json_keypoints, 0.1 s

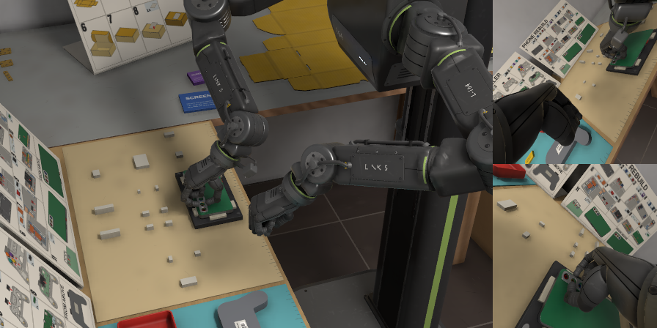R 464 52 26, 0 0 -100, 99 -12 0, 5, tips 14 26 91, 15 51 91, 6 36 59, -8 34 51, -18 34 47. L 397 272 126, 0 0 -100, -92 39 0, 0, tips 18 -37 67, 14 -41 105, 5 -37 63, -9 -33 56, -19 -32 50. Base. Camera 749 1248 1084, -24 -75 -61, -95 31 0
{"right": {"points": [464.0, 52.2, 146.1, 451.8, 53.5, 26.1, 476.8, 50.5, 26.2], "thumb": [14.5, 25.8, 90.6], "index": [15.0, 50.9, 91.4], "middle": [5.6, 36.3, 58.7], "ring": [-8.1, 33.9, 51.4], "little": [-17.9, 33.6, 46.6]}, "left": {"points": [396.5, 272.9, 246.1, 387.3, 276.1, 126.0, 405.8, 268.4, 126.1], "thumb": [17.7, -37.3, 67.2], "index": [14.4, -40.6, 104.6], "middle": [5.1, -36.6, 62.5], "ring": [-8.7, -33.4, 55.9], "little": [-19.1, -32.1, 49.9]}, "base": [0.0, 0.0, 0.000]}

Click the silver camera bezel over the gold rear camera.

{"right": {"points": [467.1, 49.4, 144.4, 456.4, 51.7, 24.4, 478.2, 48.4, 24.5], "thumb": [14.6, 27.9, 89.8], "index": [14.9, 48.2, 91.0], "middle": [5.5, 36.3, 59.3], "ring": [-8.1, 34.0, 51.3], "little": [-17.3, 33.8, 47.4]}, "left": {"points": [396.4, 272.8, 246.0, 387.2, 276.1, 126.0, 405.7, 268.4, 126.1], "thumb": [17.7, -37.4, 67.1], "index": [14.1, -40.4, 105.3], "middle": [5.2, -36.1, 62.6], "ring": [-8.7, -33.4, 55.8], "little": [-19.1, -32.1, 49.8]}, "base": [0.0, 0.1, 0.000]}
